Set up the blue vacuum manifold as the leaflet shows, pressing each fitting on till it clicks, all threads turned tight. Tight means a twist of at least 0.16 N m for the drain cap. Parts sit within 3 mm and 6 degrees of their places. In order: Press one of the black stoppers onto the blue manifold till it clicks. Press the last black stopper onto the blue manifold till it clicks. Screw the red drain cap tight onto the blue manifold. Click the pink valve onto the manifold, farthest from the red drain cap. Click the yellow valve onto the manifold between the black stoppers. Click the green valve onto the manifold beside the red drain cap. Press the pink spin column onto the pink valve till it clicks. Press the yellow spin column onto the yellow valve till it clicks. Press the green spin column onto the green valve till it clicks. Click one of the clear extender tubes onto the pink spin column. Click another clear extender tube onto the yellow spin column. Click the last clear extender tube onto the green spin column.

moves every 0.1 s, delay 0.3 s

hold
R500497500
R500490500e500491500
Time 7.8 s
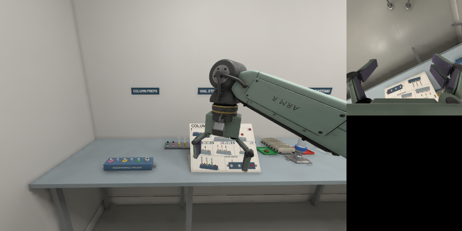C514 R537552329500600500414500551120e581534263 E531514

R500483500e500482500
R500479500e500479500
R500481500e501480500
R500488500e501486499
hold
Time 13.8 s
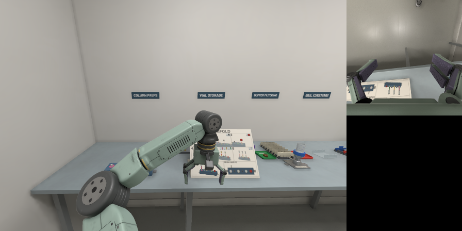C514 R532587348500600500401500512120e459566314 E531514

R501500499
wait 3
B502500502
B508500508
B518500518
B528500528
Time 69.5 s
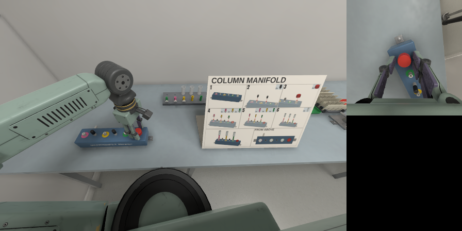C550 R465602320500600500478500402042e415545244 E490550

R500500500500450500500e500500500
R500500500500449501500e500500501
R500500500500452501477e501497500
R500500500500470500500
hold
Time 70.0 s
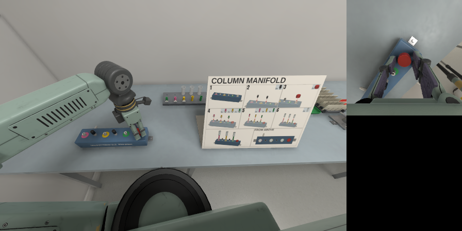C550 R465603320500600500568500427042e415545244 E490550

hold
R500500500500500500500
hold
hold
hold
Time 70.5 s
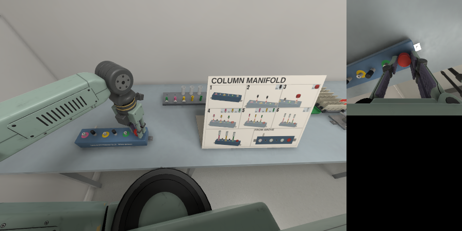C550 R465602320500600500593500464031e416544244 E490550

R500500500500502500500
R500500500500510500500
R500501500500521500500
R500501500500533500500
R500501500500543500500
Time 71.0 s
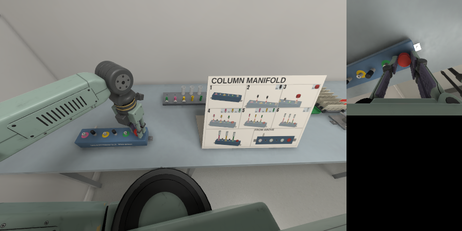C550 R465602320500600500593500464030e416544244 E490550

R500501500500548500500
R500501500500548500500
R500501500500548500500e498508503
R500501500500548500500e499503500
R500501500500547500500e500499498
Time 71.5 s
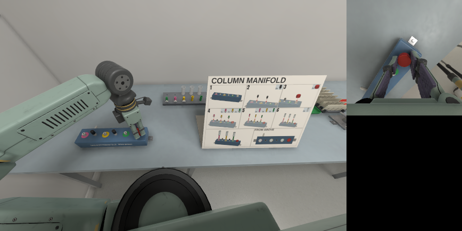C550 R465602320500600500552500415030e412554248 E490550

R500501500500549500500e500502501
R500501500500549500500e501497499
R500501500500547500500e500502501
R500501500500542500500e500502501
R500501500500538499500e501499499
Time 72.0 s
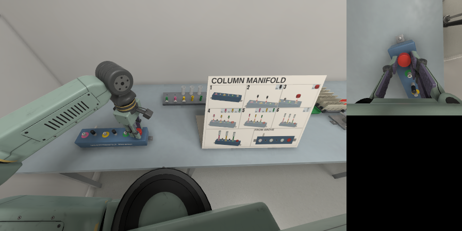C550 R465603320500600500465500406030e412557248 E490550

R500501500500532500500
R500501500500526500500
R500501500500521499500e501501501
R500501500500516500500e503488495
R500501500500509500500
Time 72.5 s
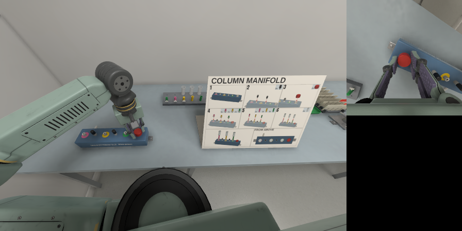C550 R465603320500600501410500456030e411557248 E490550

hold
hold
R500501500500501500516
hold
hold
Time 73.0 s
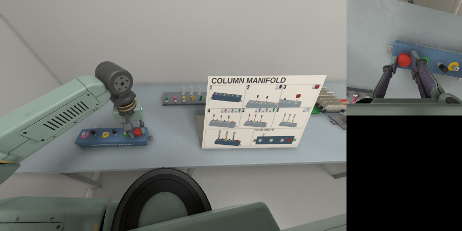C550 R465603320500600501402500478030e412555248 E490550

hold
hold
hold
R500494501
R501484501
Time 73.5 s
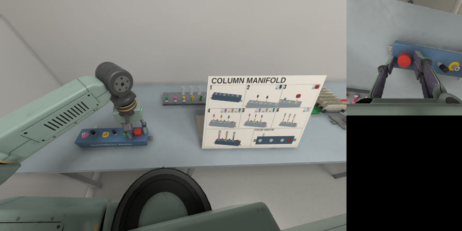C550 R465603320500600501402500479046e412555248 E490550

R504478505499496500500
R510478515500488500500
R518483527500480500500e511469529
R526490539500474500500e515467543
R530496545500471500491e513488557
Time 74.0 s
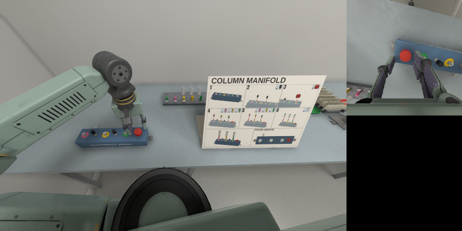C550 R466597321500600500403500477046e413552249 E490550

R533499549501468500500e514499563
R533501548501468500500e517505561
R533500548501469500500e522499555
R533501548501469500500e526501553
R533501549501468500500e529503551
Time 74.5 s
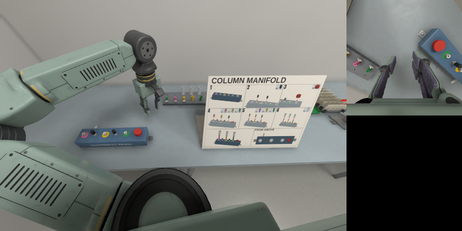C550 R482592344500600500429500429037e420542275 E490550

R532502548501469500500
R529503544501472500500
R525505537501476500500e526509534
R518509527501483500500e517517526
R510509516501491500500
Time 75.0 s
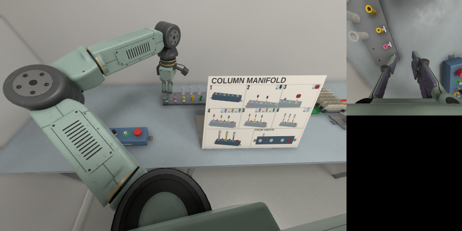C550 R499592370500600499480499402037e435541304 E490550

hold
hold
R499500500501500500500
hold
R500506500
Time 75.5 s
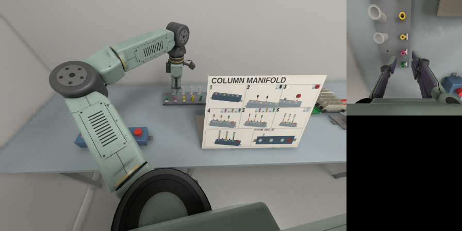C550 R506595380499600500501500400037e445545316 E490550

R500517500500500499500
R500526500
R500530500
R500527500
R500521500
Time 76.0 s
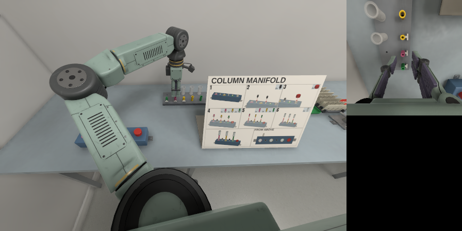C550 R506600380500600500502500400037e444547315 E490550

R500513500
R499506500
hold
hold
R501500500500500500474
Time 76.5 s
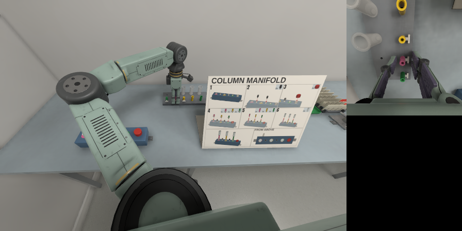C550 R506611380500600500502500400037e442552316 E490550

hold
R500500500
hold
hold
hold
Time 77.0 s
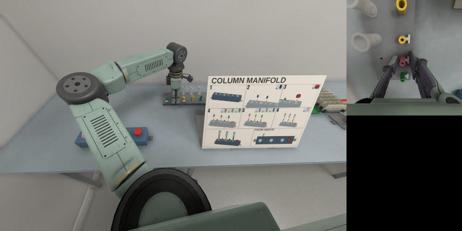C550 R506611380500600500502500400027e442553316 E490550

hold
hold
hold
hold
R500489500
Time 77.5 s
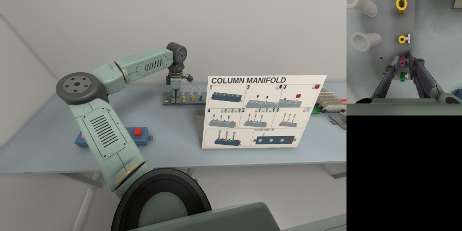C550 R506611380500600500502500400022e442553316 E490550

R499476499
R492465495
R483461489
R469469480500499500500
R455480471
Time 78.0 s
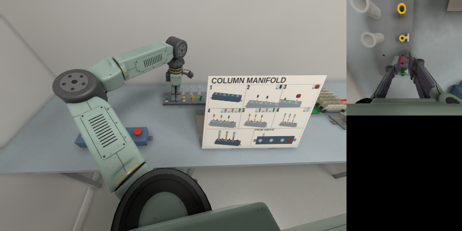C550 R505604380500600500501500400022e442550316 E490550

R448492467
R446498466
R445501465
R445501464
R446500465
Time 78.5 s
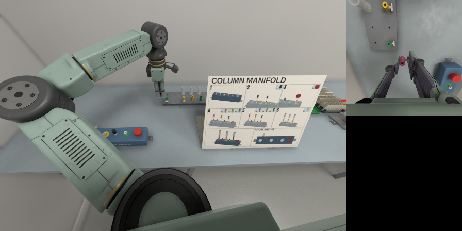C550 R487592368500600501502501400022e430545299 E490550

R446501465
R446501465
R445501465499499500500e490508449
R447500466e498494449
R447500466e501495450
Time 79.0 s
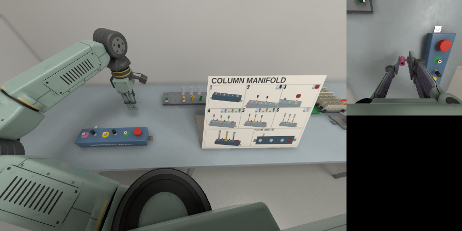C550 R457592349501600501502501400022e416549270 E490550

R445500465
R445501465e504502457
R450503468e508493462
R457505472
R470508481
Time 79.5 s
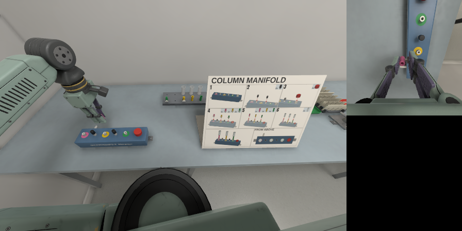C550 R428592330501600501503501400022e413551242 E490550

R484511490
R493508496
hold
hold
hold
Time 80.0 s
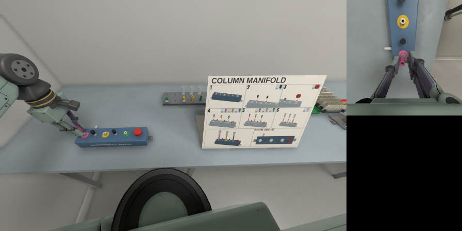C550 R408595317501600500503500400022e416552229 E490550

R501500501
R501502501
R500504501500499501500
R500505501
R500505500500500500500
R500506500
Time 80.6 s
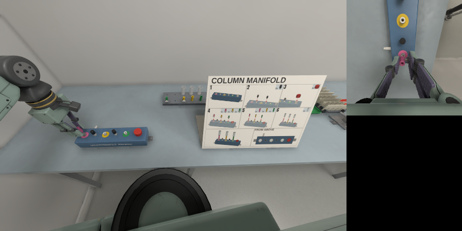C550 R408597317500600500503500400022e415553228 E490550

R500506500
R500508500
R500511500
R500510501
R500509501
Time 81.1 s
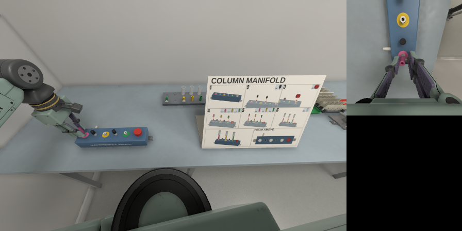C550 R407598317500600500504500400022e415554229 E490550

R500511501
R500514501
R500516501
R499501501500500500500
hold
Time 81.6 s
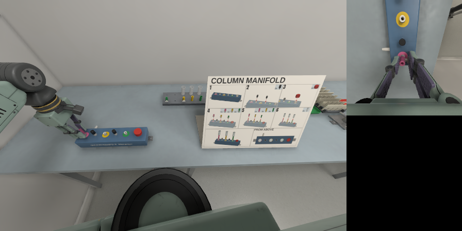C550 R407600317499600501504501400022e415555228 E490550

hold
R500500501501500500500
hold
hold
hold
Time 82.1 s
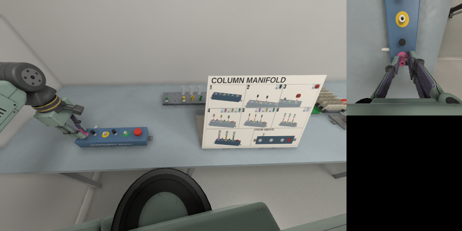C550 R408600317499600500504500400022e415554228 E490550

hold
hold
R500499501
hold
hold
R500499501501500500515
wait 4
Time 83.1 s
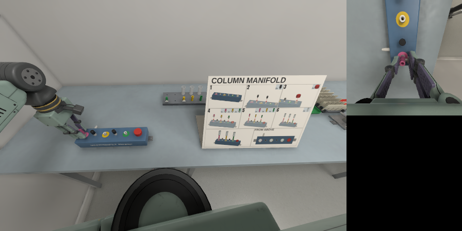C550 R408600317500600500504500400023e415554228 E490550

hold
R500495500
R500484500
R503479502
R509481505
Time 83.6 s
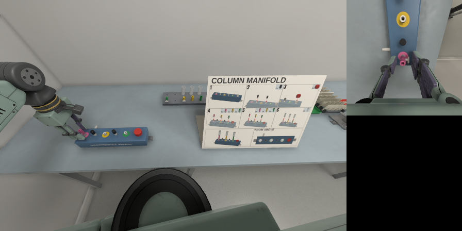C550 R408600317500600501504501400037e415555228 E490550

R520488512
R534493520
R545496526
R550499529
R553500531
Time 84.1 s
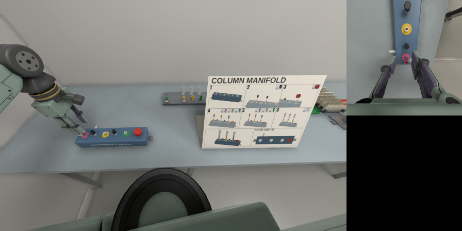C550 R414591321500600501504501400037e416550231 E490550

R553500530
R554500531500501499500
R554500531e508486545
R553500531e507496549
R554500531e507505553
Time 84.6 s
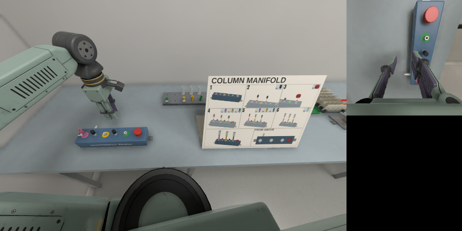C550 R442590337499600500504500400037e416544249 E490550

R554501531e513501553
R554500531e519496551
R555500531e521506555
R553500530e524509553
R553501531501501500500
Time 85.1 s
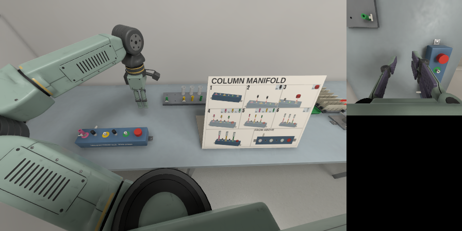C550 R472591354500600500503500400037e421541277 E490550

R554500531
R554501531
R550503530
R541507525
R529511517
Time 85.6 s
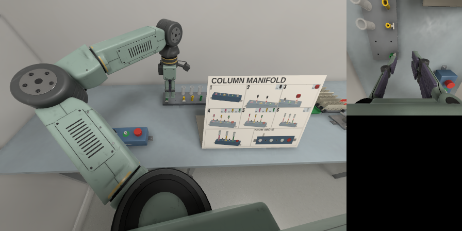C550 R502591371499600500502500400037e436542305 E490550

R516510510
R505505504
hold
R499500500
hold
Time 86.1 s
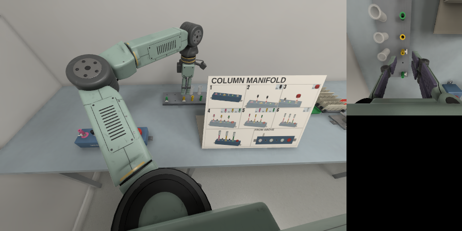C550 R519595380499600500502500400037e452543320 E490550

hold
R499511500
R499522500
R500529500
R500529500
R500524500
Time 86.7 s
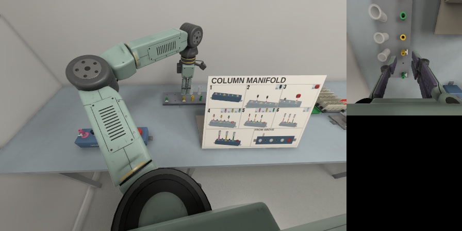C550 R519596381500600500502500400037e451544320 E490550

R500516500
R500509499
R500503500
hold
R500500500500500500474
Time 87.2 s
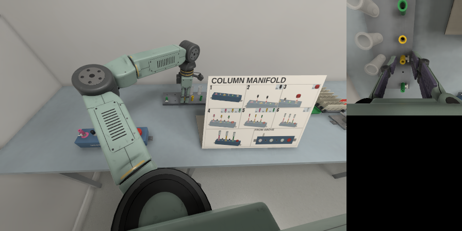C550 R518609381500600500502500400037e450550322 E490550

hold
hold
hold
hold
hold
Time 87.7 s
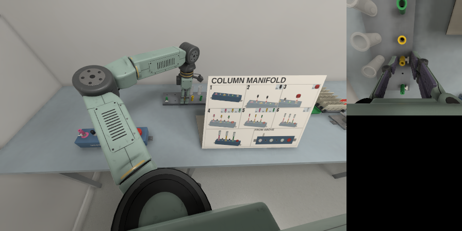C550 R518611380500600500502500400030e450551322 E490550

hold
hold
hold
hold
R500490500
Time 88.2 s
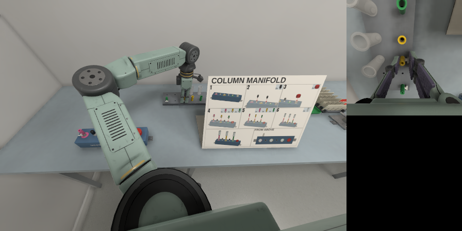C550 R518611380500600500502500400022e450551322 E490550

R499478500
R494467496
R487462490
R473468481
R461479473
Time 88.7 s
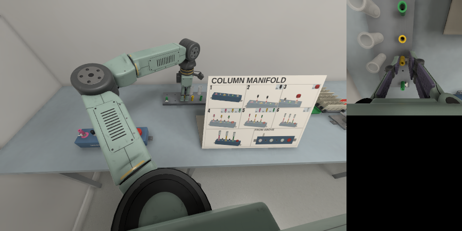C550 R518606380500600500502500400022e450548321 E490550

R453489468
R452497466
R449501464
R450501464
R450501465
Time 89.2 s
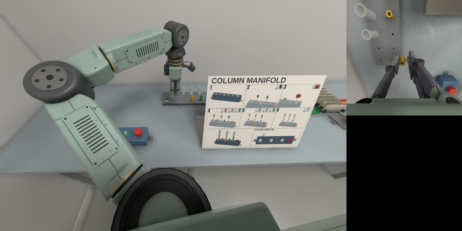C550 R502592369500600501502501400022e437542307 E490550

R451501465
R449501464499499500500
R450500465
R450501465
R450501465e491509446
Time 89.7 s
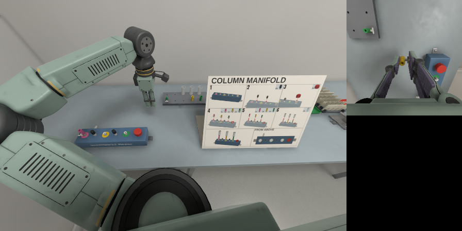C550 R475592350500600501502501400022e419546279 E490550

R449501464e499497442
R450501465e503497445
R455503468e504504456
R461505473e508496461
R474508482e507494473
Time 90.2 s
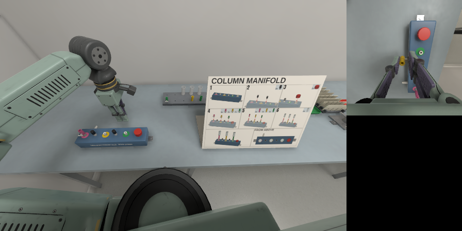C550 R447592330500600501503501400022e413550248 E490550

R486510490
R495507497
R499503499
hold
hold
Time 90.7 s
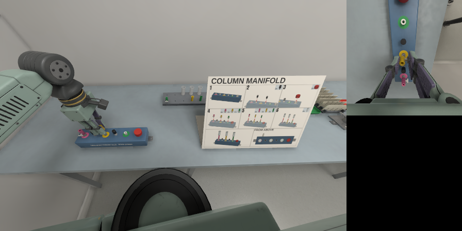C550 R430596318500600501503501400022e416551230 E490550

R500500501
R500501501
R500503500
R500505500
R500505500
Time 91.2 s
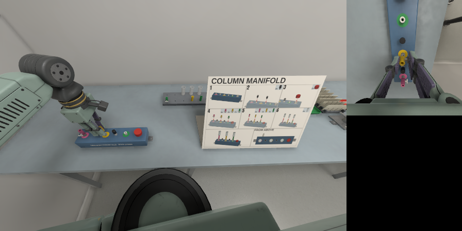C550 R429596318500600500503500400022e416551229 E490550

R500505500
R500506500
R500506500
R500506501
R500506501
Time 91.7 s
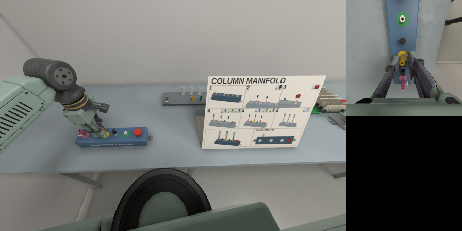C550 R429599318500600500503500400022e415552229 E490550

R500508501
R500510501499500499500
R500512501
R500515500
R500517501
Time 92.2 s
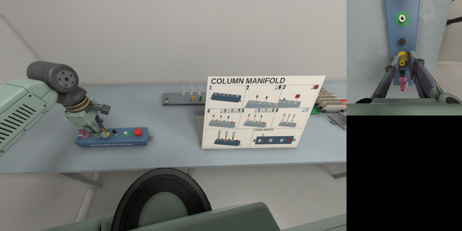C550 R429600318499600501503501400022e415553230 E490550

R499500501
hold
R500500501
hold
hold
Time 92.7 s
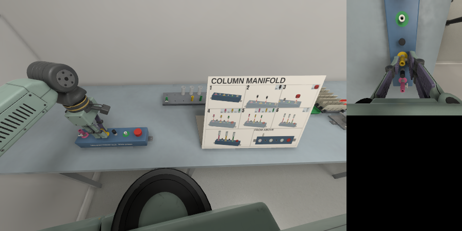C550 R430600317501600499503499400022e415553230 E490550

hold
R500499501
hold
hold
R500499501501500500515
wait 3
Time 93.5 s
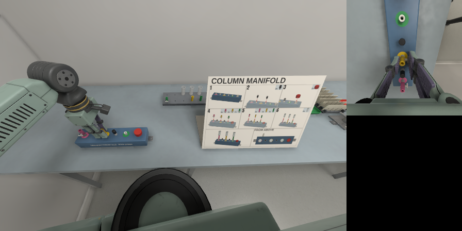C550 R429601318500600499503499400022e415553230 E490550

hold
hold
R500494500
R500483500
R503479502
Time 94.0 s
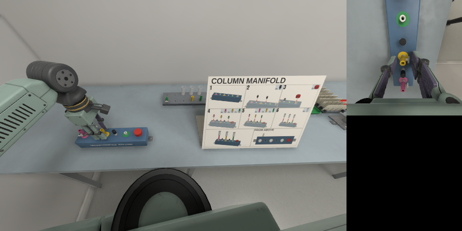C550 R429600318500600500503500400037e415553230 E490550

R508482507
R517489517
R529493529
R538496538
R542499542
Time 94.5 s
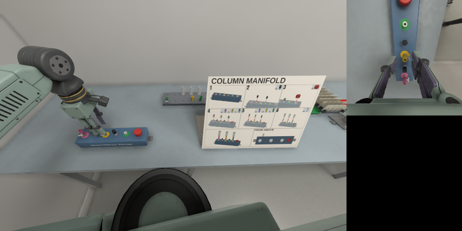C550 R431593319500600500503500400037e416549232 E490550

R545500544
R546500544
R545500544e509502561
R546500545e513506563
R545502544
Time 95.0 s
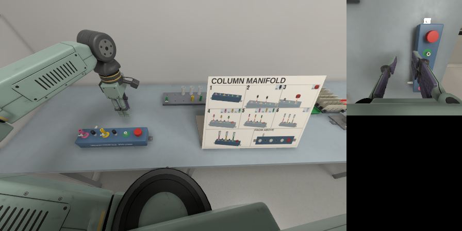C550 R452591339500600499503499400037e416542257 E490550

R545501544501501500500
R544501543
R544503543
R535507535
R525511525
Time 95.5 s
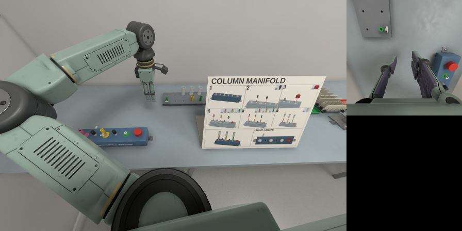C550 R479591366500600499502499400037e426542290 E490550

R513511514
R504506506
hold
hold
hold
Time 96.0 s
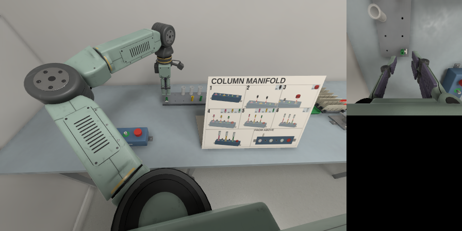C550 R493595380500600499502499400037e439543309 E490550

R500511500
R500522500
R499529500
R500529500
R500525499
